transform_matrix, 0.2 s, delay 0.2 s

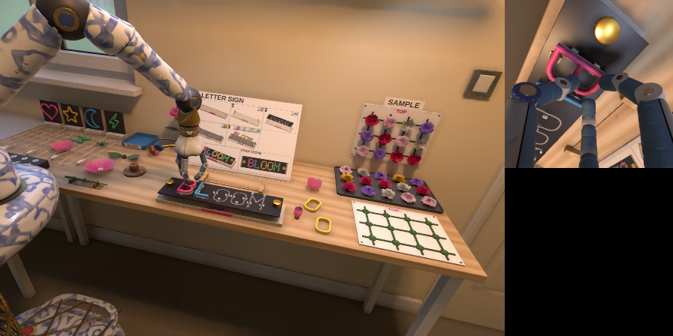R 377 -382 73, -3 0 -100, 100 9 -3, 27, tips 0 -21 146, 18 11 146, -19 11 147. Base. Camera -346 -711 550, 86 15 -48, 21 -97 8
matrix: -0.090 0.995 -0.035 0.377 0.996 0.090 0.002 -0.382 0.005 -0.034 -0.999 0.073; gripper: 0.027; thumb: 0.000 -0.021 0.146; index: 0.018 0.011 0.146; middle: -0.019 0.011 0.147
base: 0.000 0.000 0.000

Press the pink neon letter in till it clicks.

matrix: -0.349 0.937 -0.001 0.348 0.937 0.349 -0.008 -0.385 -0.007 -0.004 -1.000 0.071; gripper: 0.026; thumb: 0.000 -0.022 0.147; index: 0.018 0.010 0.147; middle: -0.019 0.011 0.146
